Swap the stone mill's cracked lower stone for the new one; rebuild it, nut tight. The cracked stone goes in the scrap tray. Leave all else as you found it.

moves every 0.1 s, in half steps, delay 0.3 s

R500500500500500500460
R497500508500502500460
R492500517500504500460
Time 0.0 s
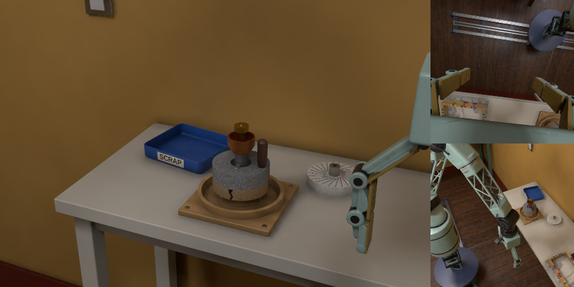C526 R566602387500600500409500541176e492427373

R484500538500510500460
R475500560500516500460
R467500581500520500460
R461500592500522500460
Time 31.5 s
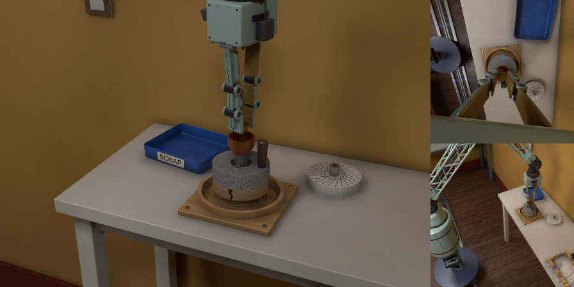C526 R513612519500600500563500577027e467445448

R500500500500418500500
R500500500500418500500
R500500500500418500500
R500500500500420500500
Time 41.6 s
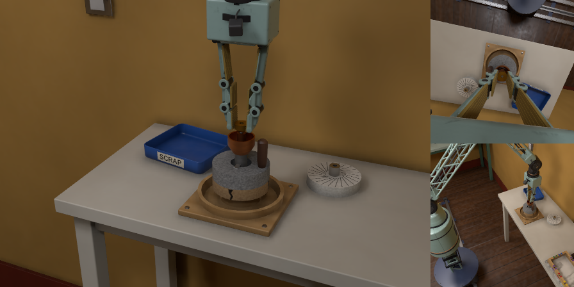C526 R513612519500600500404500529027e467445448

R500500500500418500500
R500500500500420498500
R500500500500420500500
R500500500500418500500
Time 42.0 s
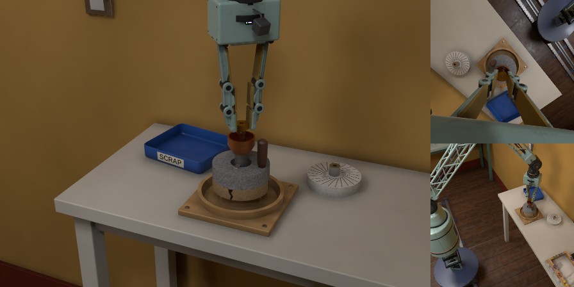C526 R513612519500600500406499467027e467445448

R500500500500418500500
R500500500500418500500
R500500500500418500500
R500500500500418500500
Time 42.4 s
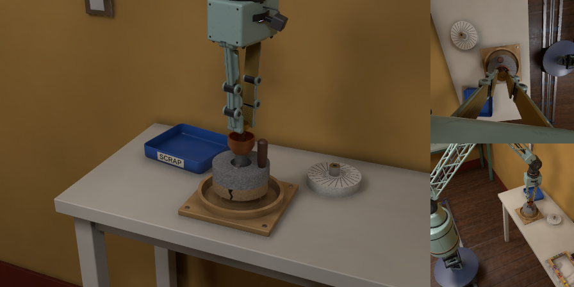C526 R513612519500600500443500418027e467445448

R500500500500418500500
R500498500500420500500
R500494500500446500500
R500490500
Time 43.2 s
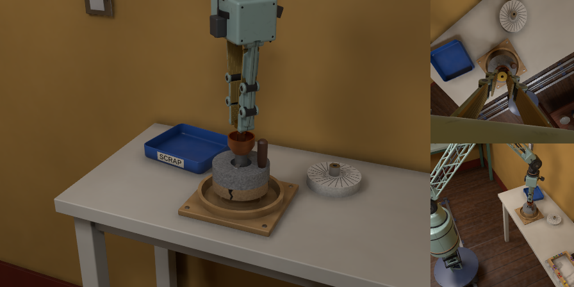C526 R513611519500600500540500408027e466444448

R500498498
R500490500
R500480500
R498470500
R494466501500504500500
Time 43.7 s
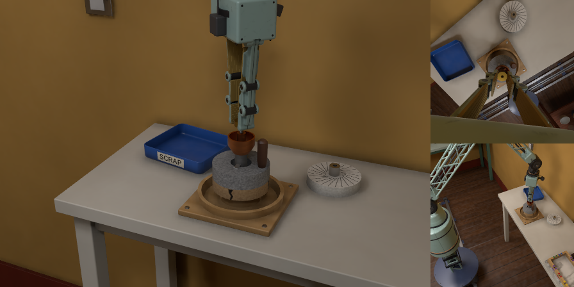C526 R513610519500600500540500408027e466444448

R477474507500510500500
R454488515500516500500
R431504522500524500500
R414514527500530500500
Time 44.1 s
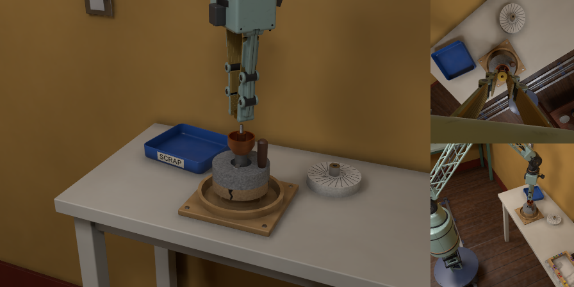C526 R513605519500600500539500408027e464441445

R410530530500534502500
R414544529500534502500
R425562524500534502500
R435574519502534502500
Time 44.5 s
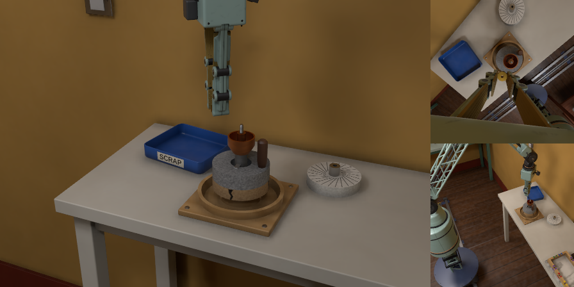C526 R499605523501600500522500402027e456440448

R450586516504536502500
R463594510502536502500
R475600509502534502500
R483600506502534502500
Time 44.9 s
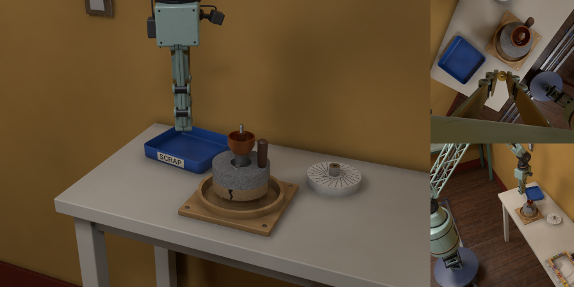C526 R484615528501600499499499400027e450445457

R492594501502530500500
R498584500502522500500
R500564498502512500500
R500540498502506500500
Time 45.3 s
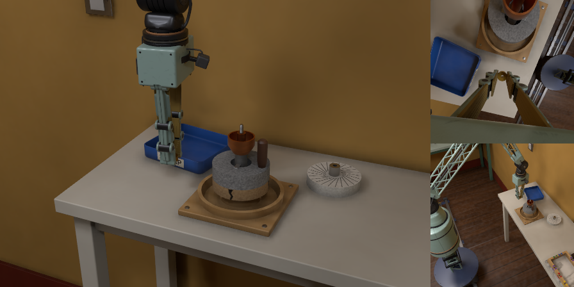C526 R476636531500600499473499404027e451457470

R500520498
R500510500502500498519
R500504500
hold
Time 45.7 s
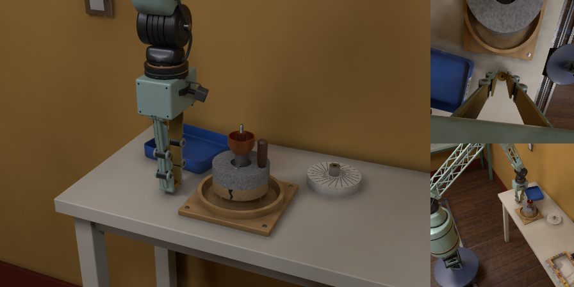C526 R475653531500600499459499409027e454466477

hold
hold
hold
R500490500
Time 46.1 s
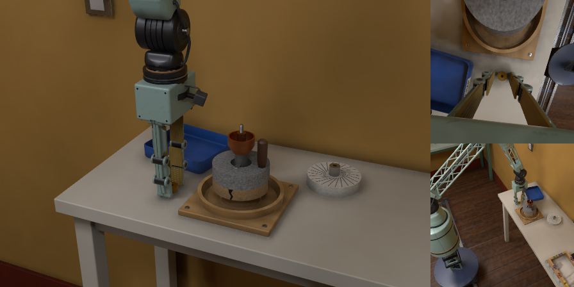C526 R475654531500600500459501409046e454467477

R500474500500500500530
R500450500
R502430500
R506414499
R510402497
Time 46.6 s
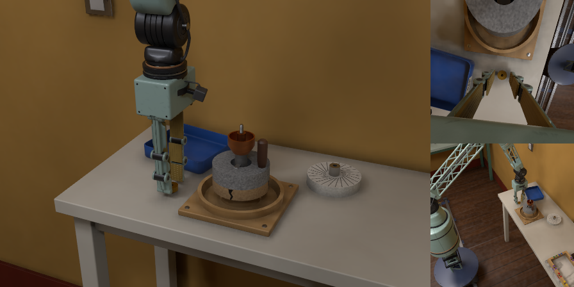C526 R475651531500600500459501409048e453465476

R517400494498500502500
R525400493
R537408490
R548414485
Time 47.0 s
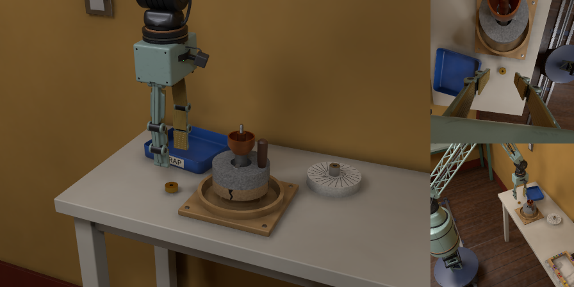C526 R477631530501600501459501409076e450453466

R565428479
R579444477
R592468472
R596490471
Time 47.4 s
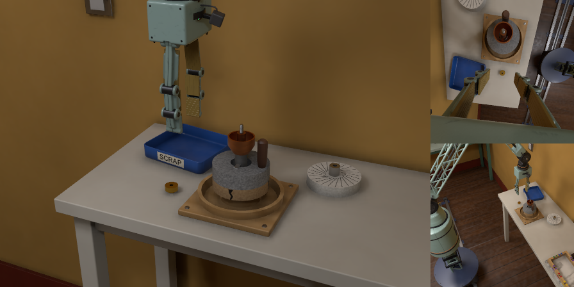C526 R486611528500600501459501409076e450442454

R588516472
R571538478
R544558487
R521568494
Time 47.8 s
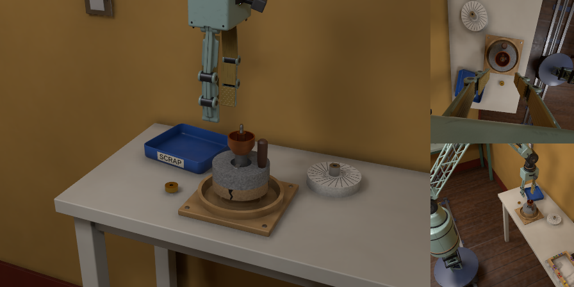C526 R505605521499600501459500409076e459440447

R504554498
R500534500
R498516500
R500506500
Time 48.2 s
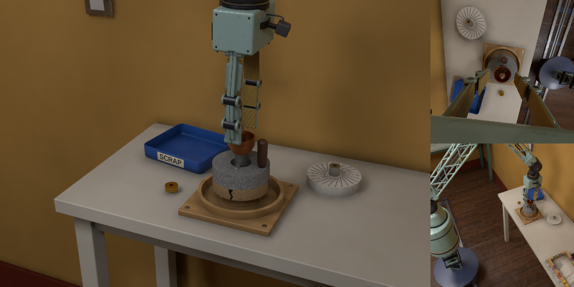C526 R513617519499600500459499409076e468447450

hold
R500498500500500500462
hold
hold
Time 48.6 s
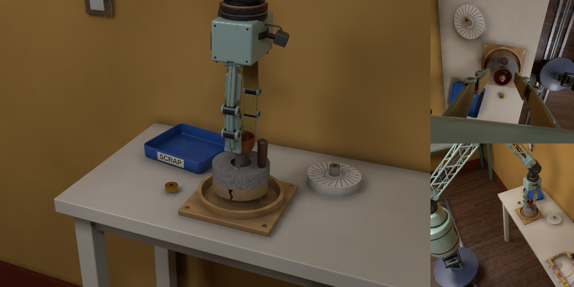C526 R513620519500600500459500409076e469449452

hold
hold
hold
hold
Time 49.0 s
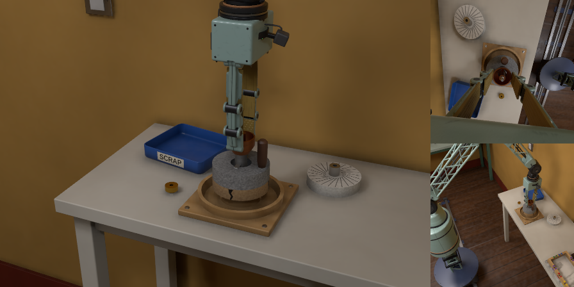C526 R513620519500600500459500409055e469449452

hold
R500488500
R500474500
R500444500
R502422500
R500400500
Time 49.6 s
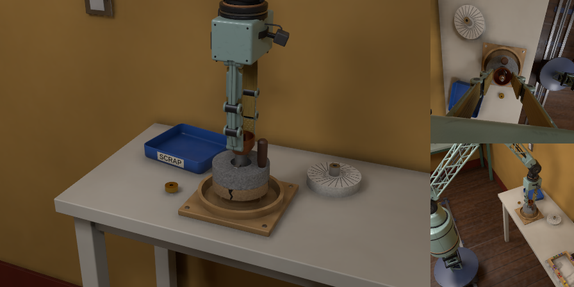C526 R513620519499600500459500409055e469449452

R500398500
R500404500
R500418500
R500438502
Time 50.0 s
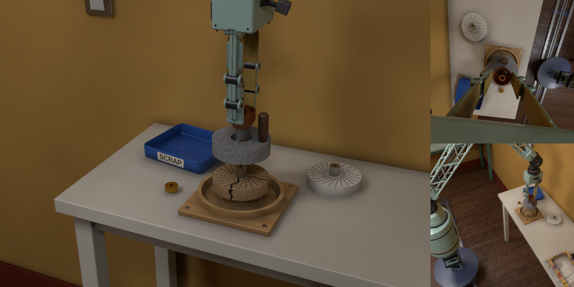C526 R513603519499600499459499409055e465442446

R500458502
R500480500
hold
hold
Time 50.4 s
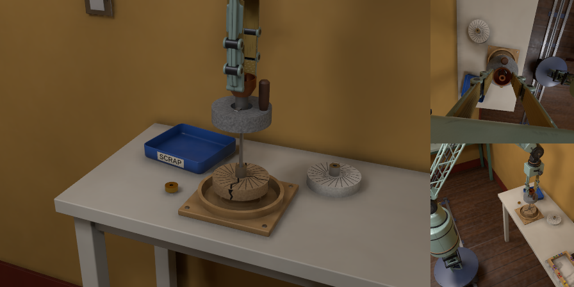C526 R513588519499600500459500409055e461435439

hold
hold
R509494495
R521494488
R543494477
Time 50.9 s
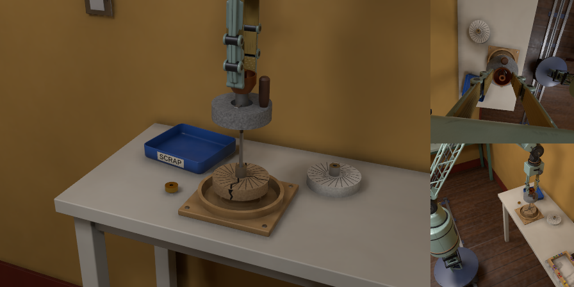C526 R513587519499600500459500409055e460435438

R560494465
R578500454
R586508451500500498500
R586522451
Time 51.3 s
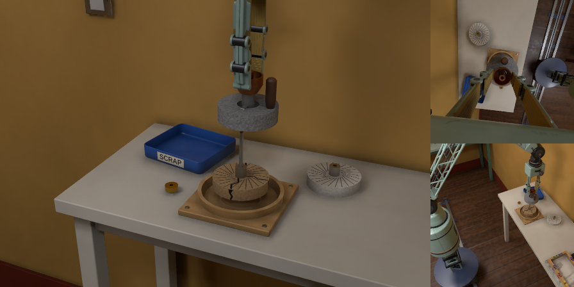C526 R518587516499600500459500409055e463435437

R580534453
R571550458
R563564463
R550578471
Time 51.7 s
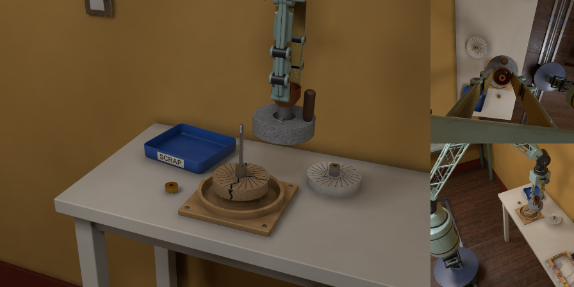C526 R535590506499600500459500409055e473438433

R534588480
R522594486
R513594493
R504586496
